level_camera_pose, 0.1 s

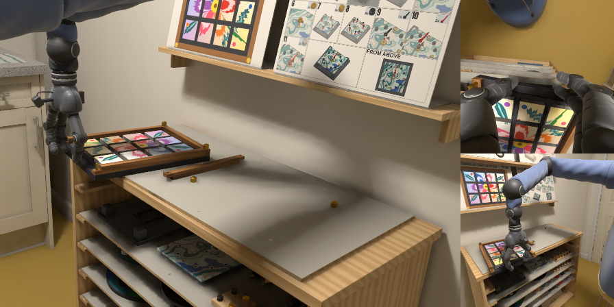R -397 442 1213, 0 100 0, -70 0 72, 72, tips 0 -48 177, 15 46 178, -15 47 178. Base. Camera 493, 2 33 94, 100 -7 0
R401611553500600500430500572072t500500500i500500500m500500500 B500500500

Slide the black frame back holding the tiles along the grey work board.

R401615554500600501430500572072t500501500
